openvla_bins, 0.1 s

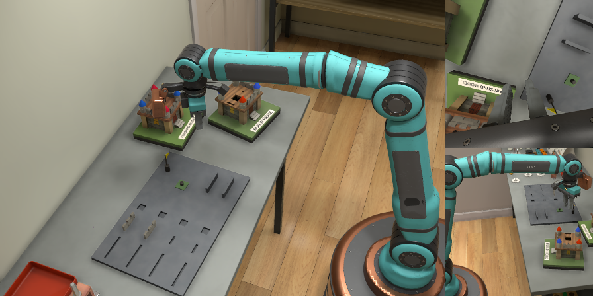R -73 -78 1591, 5 70 71, 13 70 -70, 22. Camera 1214, -4 -70 -71

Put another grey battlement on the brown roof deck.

117 142 120 127 118 118 50
